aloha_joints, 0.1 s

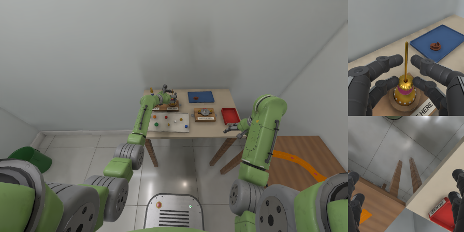R joints 20 -36 92 61 106 164 47, 409 -314 934, -1 0 -100, 78 63 0, 126, tips 18 -74 147, 18 74 147, -18 74 147, -18 -74 147. L joints -4 17 28 48 56 -51 53, 762 36 885, 72 -52 -47, -58 -81 0, 9, tips 18 13 146, 18 -12 145, -18 -18 146, -18 18 146. Torso joints 689. Base. Camera 107 2 1527, 59 2 -80, 4 -100 0
[-0.064, 0.297, 0.492, 0.840, 0.977, -0.889, 0.932, 0.07, 0.018, 0.013, 0.146, 0.018, -0.012, 0.145, -0.018, -0.018, 0.146, -0.018, 0.018, 0.146, 0.345, -0.626, 1.611, 1.070, 1.856, 2.854, 0.827, 1.00, 0.018, -0.074, 0.147, 0.018, 0.074, 0.147, -0.018, 0.074, 0.147, -0.018, -0.074, 0.147, 0.689, 0.000, 0.000, 0.000]

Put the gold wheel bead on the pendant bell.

[-0.064, 0.297, 0.493, 0.840, 0.977, -0.890, 0.932, 0.15, 0.018, 0.021, 0.146, 0.018, -0.020, 0.146, -0.018, -0.020, 0.146, -0.018, 0.020, 0.146, 0.345, -0.627, 1.611, 1.070, 1.856, 2.854, 0.827, 1.00, 0.018, -0.074, 0.147, 0.018, 0.074, 0.147, -0.018, 0.074, 0.147, -0.018, -0.074, 0.147, 0.689, 0.000, 0.000, 0.000]
